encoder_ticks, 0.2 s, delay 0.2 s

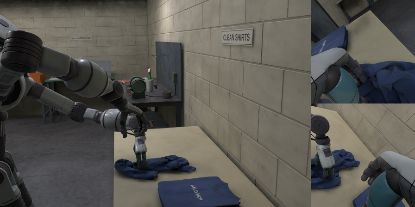R joints -28 116 18 119 75 -31 40, 592 -363 324, 0 0 -100, 96 29 0, 70, tips 22 13 153, 30 103 155, 6 103 155. L joints 60 10 -65 65 80 -64 -54, 681 -157 44, 0 0 -100, 8 100 0, 38, tips 22 -29 153, 30 -87 155, 6 -88 155. Torso joints 568. Base. Camera 233 -1720 774, 33 92 -22, 94 -34 -3
1730,3369,2250,3404,2900,1698,2499,70,22,13,153,30,103,155,6,103,155,2729,2161,1305,2785,2954,1320,1431,38,22,-29,153,30,-87,155,6,-88,155,568,0,0,2048

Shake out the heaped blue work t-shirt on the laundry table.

1729,3369,2250,3404,2901,1698,2499,70,22,12,153,30,104,155,6,103,155,2726,2160,1305,2781,2952,1323,1427,38,22,-29,153,30,-87,155,6,-87,155,568,0,0,2048
